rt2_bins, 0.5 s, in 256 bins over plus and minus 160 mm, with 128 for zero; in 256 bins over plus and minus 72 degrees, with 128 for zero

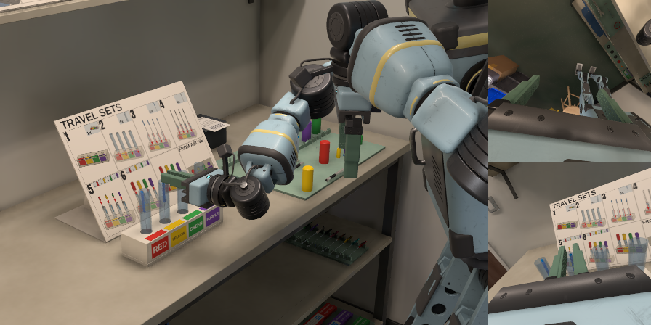R 631 -26 170, 88 -47 -2, -47 -88 -7, 13. L 280 324 381, 0 0 -100, 0 -100 0, 110. Base. Camera 385 1348 807, 5 -92 -40, -100 -6 1

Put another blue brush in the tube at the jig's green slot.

0 114 94 155 131 133 128 225 128 128 128 128 128 128 0 128 128 128
